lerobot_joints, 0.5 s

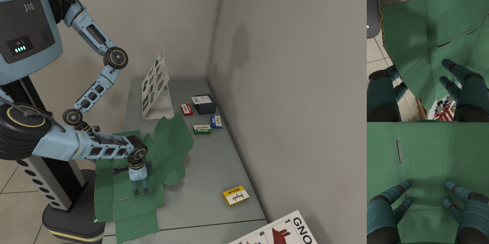R joints 62 16 -112 58 79 -51 -66, 469 -123 817, 0 0 -100, -46 89 0, 59, tips 19 -37 132, 19 38 131, -19 37 131, -19 -38 131. L joints 47 5 -124 93 5 -74 -40, 282 -41 833, 53 -14 -84, 83 27 48, 49, tips 19 31 131, 19 -34 131, -19 -35 131, -19 31 131. Torso joints 880. Base. Camera 662 -506 1524, -7 75 -66, 98 17 8
{"right_j1.pos": 61.7, "right_j2.pos": 16.4, "right_j3.pos": -111.9, "right_j4.pos": 58.5, "right_j5.pos": 78.8, "right_j6.pos": -51.4, "right_j7.pos": -66.1, "right_grip.pos": 53, "right_thumb_x.pos": 18.7, "right_thumb_y.pos": -37.4, "right_thumb_z.pos": 131.5, "right_index_x.pos": 18.6, "right_index_y.pos": 38.0, "right_index_z.pos": 131.4, "right_middle_x.pos": -18.6, "right_middle_y.pos": 37.4, "right_middle_z.pos": 131.4, "right_ring_x.pos": -18.6, "right_ring_y.pos": -38.3, "right_ring_z.pos": 130.9, "left_j1.pos": 46.5, "left_j2.pos": 5.4, "left_j3.pos": -124.4, "left_j4.pos": 92.8, "left_j5.pos": 4.5, "left_j6.pos": -73.8, "left_j7.pos": -40.0, "left_grip.pos": 44, "left_thumb_x.pos": 18.6, "left_thumb_y.pos": 31.3, "left_thumb_z.pos": 130.9, "left_index_x.pos": 18.6, "left_index_y.pos": -33.7, "left_index_z.pos": 131.1, "left_middle_x.pos": -18.6, "left_middle_y.pos": -34.9, "left_middle_z.pos": 131.0, "left_ring_x.pos": -18.6, "left_ring_y.pos": 30.5, "left_ring_z.pos": 131.1, "t1.pos": 880.4, "forward.pos": 0.0, "left.pos": 0.0, "turn_left.pos": 0.0}

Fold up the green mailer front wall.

{"right_j1.pos": 60.4, "right_j2.pos": 15.5, "right_j3.pos": -112.1, "right_j4.pos": 56.4, "right_j5.pos": 78.7, "right_j6.pos": -50.4, "right_j7.pos": -67.1, "right_grip.pos": 56, "right_thumb_x.pos": 17.6, "right_thumb_y.pos": -40.2, "right_thumb_z.pos": 131.2, "right_index_x.pos": 18.6, "right_index_y.pos": 39.6, "right_index_z.pos": 131.8, "right_middle_x.pos": -18.6, "right_middle_y.pos": 43.4, "right_middle_z.pos": 131.4, "right_ring_x.pos": -18.6, "right_ring_y.pos": -38.4, "right_ring_z.pos": 131.3, "left_j1.pos": 49.9, "left_j2.pos": 12.2, "left_j3.pos": -115.2, "left_j4.pos": 100.0, "left_j5.pos": 14.9, "left_j6.pos": -75.2, "left_j7.pos": -38.6, "left_grip.pos": 33, "left_thumb_x.pos": 18.6, "left_thumb_y.pos": 25.0, "left_thumb_z.pos": 130.8, "left_index_x.pos": 18.6, "left_index_y.pos": -27.7, "left_index_z.pos": 131.9, "left_middle_x.pos": -18.6, "left_middle_y.pos": -28.2, "left_middle_z.pos": 131.5, "left_ring_x.pos": -18.6, "left_ring_y.pos": 26.1, "left_ring_z.pos": 131.2, "t1.pos": 879.8, "forward.pos": 0.0, "left.pos": 0.1, "turn_left.pos": 0.0}
